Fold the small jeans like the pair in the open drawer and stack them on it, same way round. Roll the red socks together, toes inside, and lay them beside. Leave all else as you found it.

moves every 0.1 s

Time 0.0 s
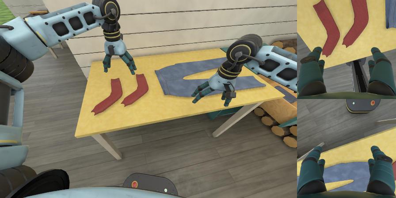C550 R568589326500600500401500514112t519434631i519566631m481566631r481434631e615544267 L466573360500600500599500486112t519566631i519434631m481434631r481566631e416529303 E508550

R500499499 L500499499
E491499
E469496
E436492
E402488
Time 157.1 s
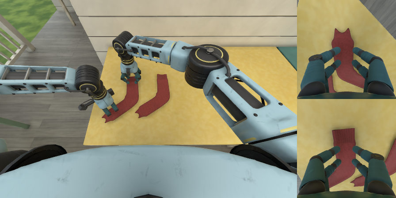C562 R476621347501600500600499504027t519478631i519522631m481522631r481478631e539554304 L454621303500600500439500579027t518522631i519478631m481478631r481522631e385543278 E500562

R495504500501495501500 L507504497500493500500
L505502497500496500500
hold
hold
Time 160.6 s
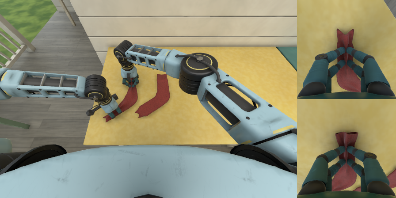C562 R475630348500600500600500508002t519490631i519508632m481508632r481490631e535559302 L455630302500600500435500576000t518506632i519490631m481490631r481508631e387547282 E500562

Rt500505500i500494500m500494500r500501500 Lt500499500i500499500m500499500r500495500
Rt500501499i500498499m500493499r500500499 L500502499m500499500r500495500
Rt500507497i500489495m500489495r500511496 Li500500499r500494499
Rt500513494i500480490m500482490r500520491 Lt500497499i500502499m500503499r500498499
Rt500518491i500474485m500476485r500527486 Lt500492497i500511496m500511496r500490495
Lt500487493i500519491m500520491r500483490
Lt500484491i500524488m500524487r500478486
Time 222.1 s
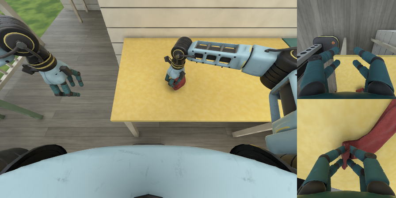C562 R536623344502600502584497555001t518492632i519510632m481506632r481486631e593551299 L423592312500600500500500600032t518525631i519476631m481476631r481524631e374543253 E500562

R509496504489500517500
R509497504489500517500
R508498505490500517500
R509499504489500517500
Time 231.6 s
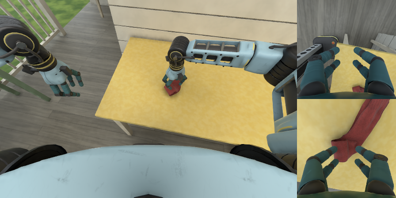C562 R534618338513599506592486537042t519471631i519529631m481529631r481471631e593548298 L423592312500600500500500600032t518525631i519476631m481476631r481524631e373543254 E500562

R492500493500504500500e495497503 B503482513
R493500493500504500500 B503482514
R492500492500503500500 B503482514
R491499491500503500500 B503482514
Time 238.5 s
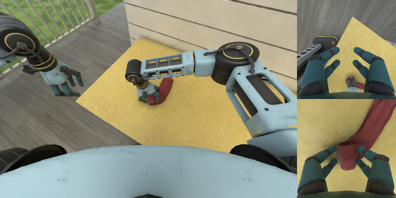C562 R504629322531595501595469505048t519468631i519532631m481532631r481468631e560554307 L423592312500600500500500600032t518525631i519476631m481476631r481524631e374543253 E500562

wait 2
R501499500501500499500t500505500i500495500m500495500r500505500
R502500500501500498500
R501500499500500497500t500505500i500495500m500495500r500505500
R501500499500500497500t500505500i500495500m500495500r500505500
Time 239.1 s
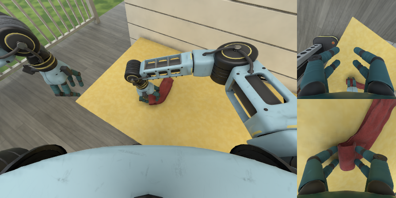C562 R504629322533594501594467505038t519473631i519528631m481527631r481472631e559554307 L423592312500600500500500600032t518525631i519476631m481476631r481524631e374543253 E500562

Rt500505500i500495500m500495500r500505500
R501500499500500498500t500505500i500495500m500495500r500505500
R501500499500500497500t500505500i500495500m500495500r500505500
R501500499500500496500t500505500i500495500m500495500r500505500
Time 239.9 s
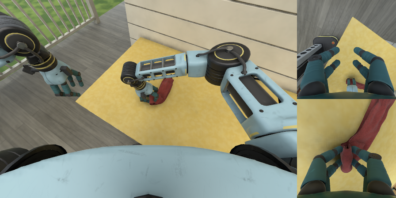C562 R505629322540591502591460504015t519485631i519516631m481517631r481483631e554555307 L423592312500600500500500600032t518525631i519476631m481476631r481524631e374543253 E500562

R501500499500500496500t500505500i500495500m500495500r500505500
R501500499500500496500t500505500i500495500m500495500r500506500
R501500499501500496500t500505500i500495500m500494500r500506500
R501500499t500506500i500494500m500494500r500506500
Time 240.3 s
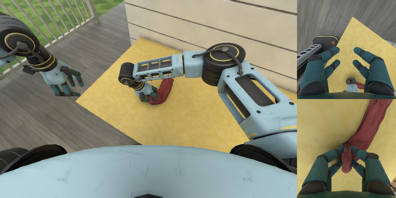C562 R505629322545589502589455504006t519490632i519513632m481513632r481488632e552555307 L423592312500600500500500600032t518525631i519476631m481476631r481524631e374543253 E500562

R501500499501500497500t500506499i500493499m500493499r500507499
R502500499t500507499i500492499m500492499r500507499
R502501499500500497500t500502499i500496499m500491499r500508499
Rt500505498i500491497m500492497r500508497
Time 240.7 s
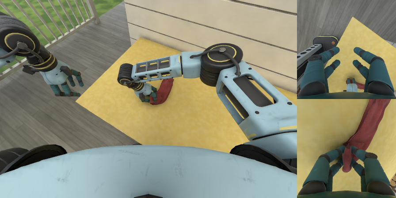C562 R505629322547588502588453504005t519491632i519512633m481512634r481490633e550555307 L423592312500600500500500600032t518525631i519476631m481476631r481524631e374543253 E500562

R501500499500500498500t500510495i500484493m500485493r500515493
Rt500514494i500479490m500479489r500520490
Rt500514494i500478490m500478489r500520490
Ri500479490
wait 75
R502498499500499502500
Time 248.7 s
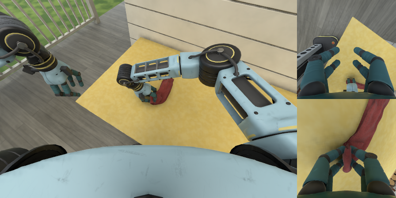C562 R505629322548587502587451504003t519492632i519511632m481511633r481491632e549555306 L423592312500600500500500600032t518525631i519476631m481476631r481524631e374543253 E500562

R502495499500499504500
R503492499499498507500
R504489500499498510500
R504487500499497513500
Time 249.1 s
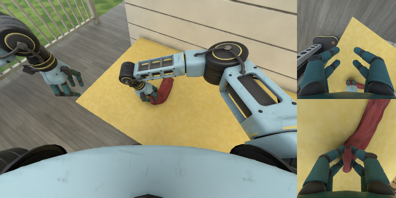C562 R505627322542591503590457506002t519492632i519511632m481511633r481491632e554554307 L423592312500600500500500600032t518525631i519476631m481476631r481524631e375543253 E500562

R505485499499497515500
R505485499498496517500t500514493
R506486499497496519500
R506487500497495520500
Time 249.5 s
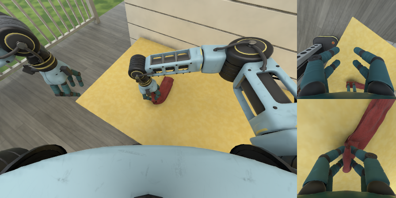C562 R506623322524597503596475511002t519492632i519511632m481511633r481491632e566551307 L423592312500600500500500600032t518525631i519476631m481476631r481524631e374543253 E500562

R506488500496495521500
R506489500496495521500
R506491500496495521500
R506492500496495520500
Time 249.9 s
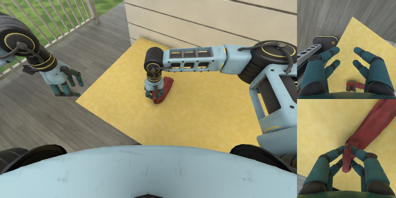C562 R507619322500600499599500517002t519492632i519511632m481510632r481490633e580552304 L423592312500600500500500600032t518525631i519476631m481476631r481524631e374543253 E500562

R506493500496494520500
R506495500496494520500
R506496500496494521500
R506498500495494520500
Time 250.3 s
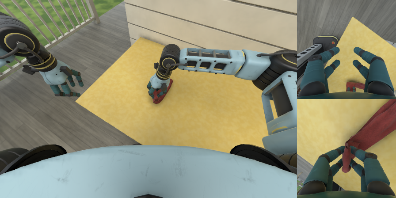C562 R508617322478597494594523523002t519492632i519511632m481510632r481490633e592555299 L423592312500600500500500600032t518525631i519476631m481476631r481524631e374544253 E500562

R507500501494493520500
R507500502493492519500
R507501503493492519500r500521489
R507500503493492519500
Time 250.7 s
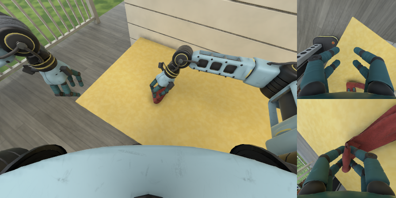C562 R510617323458589484585545528002t519492632i519510632m481510632r481489633e599560294 L423592312500600500500500600032t518525631i519476631m481476631r481524631e374543253 E500562

R507501503493492519500
R507501503493493518500m500481491
R507501503494493517500
R507500503495494514500
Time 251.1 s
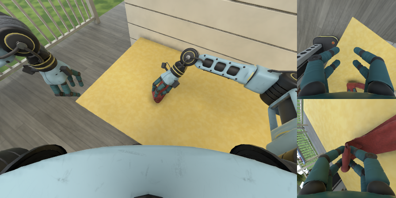C562 R511617324442577473570564531002t519492632i519510632m481508631r481488633e602565290 L423592312500600500500500600032t518525631i519476631m481476631r481524631e374543253 E500562

R508500502495494512500
R507500501496495509500
R505499501497497507500
R504500500
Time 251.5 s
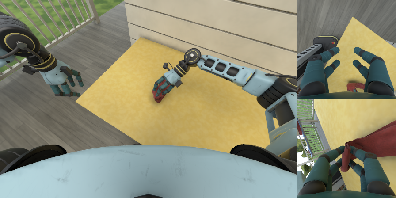C562 R512617324435568466560573531002t519492632i519510632m481507631r481487634e602568289 L423592312500600500500500600032t518525631i519476631m481476631r481524631e374543253 E500562

hold
R503500499500499500500
hold
hold
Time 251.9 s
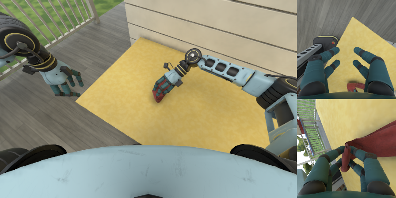C562 R513617325434567465559575531002t519492632i519510632m481507631r481487633e602569289 L423592312500600500500500600032t518525631i519476631m481476631r481524631e374543253 E500562

hold
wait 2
R501499499500499501500
R502498500499498502500
R503497501498496503500
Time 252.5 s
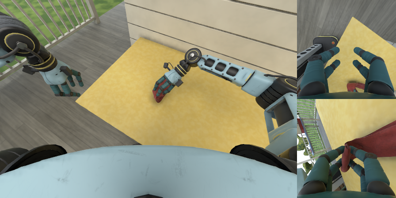C562 R513617324434566465558575531002t519492632i519510632m481507631r481487633e601569289 L423592312500600500500500600032t518525631i519476631m481476631r481524631e374543253 E500562

R504496503497494504500
R505496505497492505500
R506496506497492505500
R507496508497492506500
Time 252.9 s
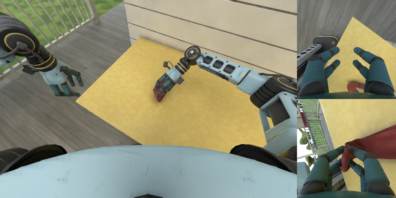C562 R514616326434561456551579533002t519492632i519510632m481507631r481487633e599570291 L423592312500600500500500600032t518525631i519476631m481476631r481524631e374543253 E500562

R507497509497491506500
R508498509497491505500
R508499510497491504500
R509500512497490504500
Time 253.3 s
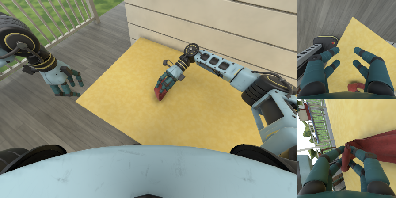C562 R516616329436555447543583535002t519492632i519510632m481507631r481487633e593571294 L423592312500600500500500600032t518525631i519476631m481476631r481524631e374543253 E500562

R509501513497490504500
R509502514497490503500
R509503513498491502500
R508502511498492502500
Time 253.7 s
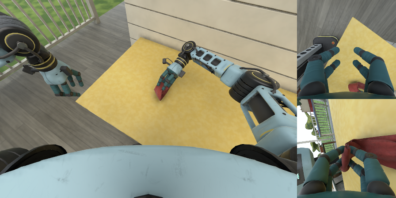C562 R519616333439551439536586536002t519492632i519510632m481507631r481487634e584572298 L423592312500600500500500600032t518525631i519476631m481476631r481524631e374543253 E500562

R507502509
R505501505499497501500
R503500502500498500500
hold
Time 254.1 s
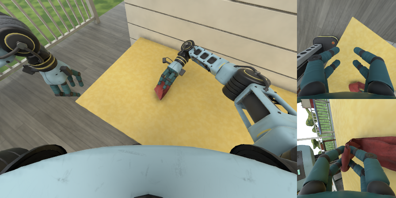C562 R520617335442550436533587537002t519492632i519510632m481507631r481487633e579571300 L423592312500600500500500600032t518525631i519476631m481476631r481524631e374543253 E500562

hold
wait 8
R501501499501500500500
R502502500502500499500
R503504502503500497500
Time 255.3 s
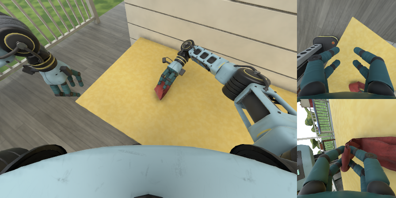C562 R520617335442551436534586538002t519492632i519510632m481507631r481487633e578571300 L423592312500600500500500600032t518525631i519476631m481476631r481524631e374543253 E500562

R504506504505500496500
R503507504506500495500
R502507503506500495500
R501506501506500495500
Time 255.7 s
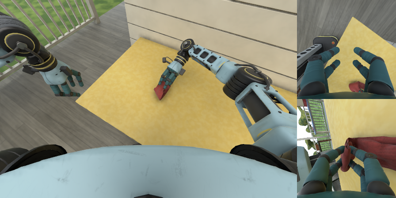C562 R521619337445557439538582542002t519492632i519510632m481508631r481487633e579570301 L423592312500600500500500600032t518525631i519476631m481476631r481524631e374543253 E500562

R501505499506500495500
R500505498506500495500
R500505498506500495500
R499506497506500495500
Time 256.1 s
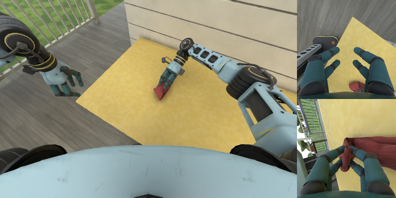C562 R521620337448563442542578547002t519492632i519510632m481508631r481487633e581569301 L423592312500600500500500600032t518525631i519476631m481476631r481524631e374543253 E500562

R499506496506500495500
R500505496506500496500
R500504496504500497500
R501503496503500498500
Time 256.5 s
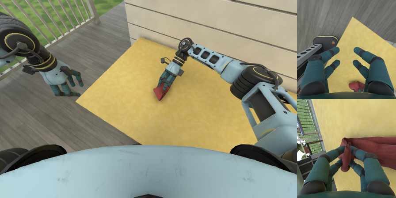C562 R520622336452570447547572551002t519492632i519510632m481508632r481488633e584568300 L423592312500600500500500600032t518525631i519476631m481476631r481524631e374543253 E500562

hold
hold
R501503498
hold
hold
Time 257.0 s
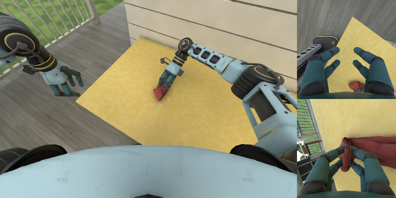C562 R520622336453571447548571552002t519492632i519510632m481508632r481488633e584568300 L423592312500600500500500600032t518525631i519476631m481476631r481524631e374544253 E500562

R500503496
R499503494501501500500
R497504491501502500500
R495504488501503500500
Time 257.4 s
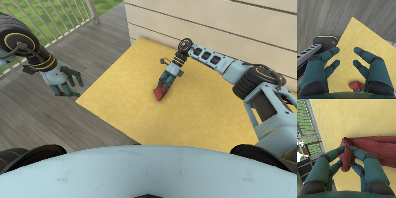C562 R520622335452571449549570552002t519492632i519510632m481509632r481489632e585568299 L423592312500600500500500600032t518525631i519476631m481476631r481524631e374543253 E500562

R494503486501503500500e510500496
R492503484501503500500
R492502485501504500500
R491502485500504500500r500520491
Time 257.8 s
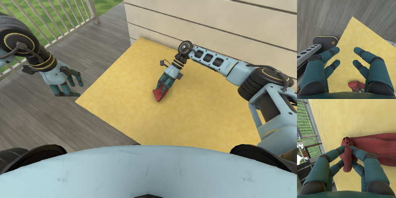C562 R518622332451572451551569551002t519493632i519511632m481512633r481493631e588568297 L423592311500600500500500600032t518525631i519476631m481476631r481524631e374543252 E500562

R492501485500505500500
R491501486500506501500
R491501486500506501500m500476489
R491501486500506501500
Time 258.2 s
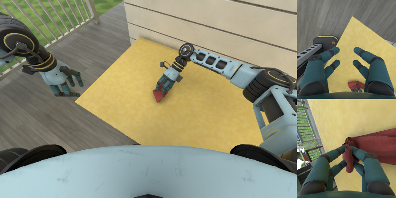C562 R517622329448572455555569548002t519493632i519511632m481516634r481498628e592568295 L423592311500600500500500600032t518525631i519476631m481476631r481524631e373543252 E500562

R491501488499506501500
R490501489499506501500r500511495
R491501491
R492501493500504501500
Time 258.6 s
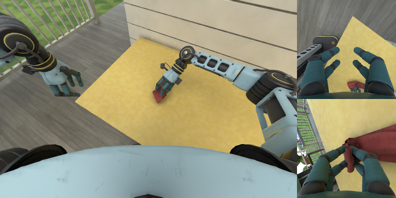C562 R515623327445572458557569544002t519493631i519511632m481518634r481499628e594568294 L423592312500600500500500600032t518525631i519476631m481476631r481524631e373544253 E500562

hold
hold
hold
hold
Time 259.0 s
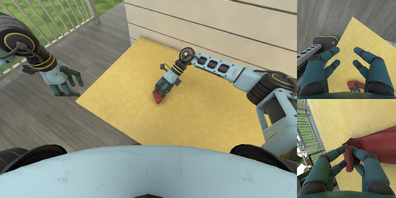C562 R514623327444572458558569543002t519493631i519511632m481517634r481498629e595569293 L423592312500600500500500600032t518525631i519476631m481476631r481524631e374543253 E500562

R499499499
hold
hold
hold
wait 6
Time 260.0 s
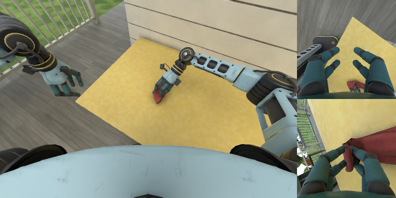C562 R514623327444572458557570543002t519493632i519511632m481516634r481497629e595569293 L423592312500600500500500600032t518525631i519476631m481476631r481524631e374543253 E500562

R505501502504500494500t500512494i500480490m500474488
R508502504509500488500t500503497i500490494m500484492r500502498
R510503505512500484500t500488500i500506499m500501497r500485502
R509502505513500483500t500480500i500517499m500512497r500476502
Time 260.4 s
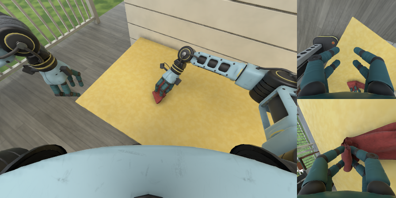C562 R517624328454582466566558549011t519486631i519513631m481516632r481489630e596566294 L423592312500600500500500600032t518525631i519476631m481476631r481524631e374543253 E500562

R508501505513500483500t500479500i500519500m500516498r500477501
R507500505513500483500t500488500r500484500
R506501504513500483500i500506500m500506500r500493500
R506501503513500484500m500501500r500499500
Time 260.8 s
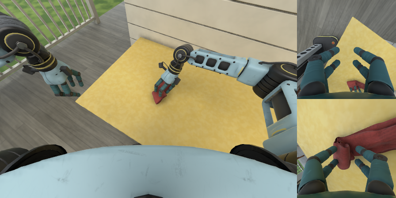C562 R519625330471593479575536556043t519470631i519529631m481530631r481470631e595561296 L423592312500600500500500600032t518525631i519476631m481476631r481524631e374543253 E500562

R506501502512500484500t500501500
R506500503512500484500
R506500503511500484500
R505500503511500485500
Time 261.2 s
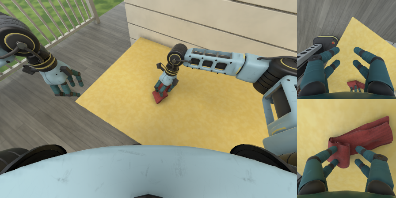C562 R521625332489599492579514559042t519471631i519529631m481529631r481471631e593557298 L423592312500600500500500600032t518525631i519476631m481476631r481524631e374543253 E500562

R504499502510500486500
R504499501510500487500
R503499501509500488500e488491507
R503499501509500489500
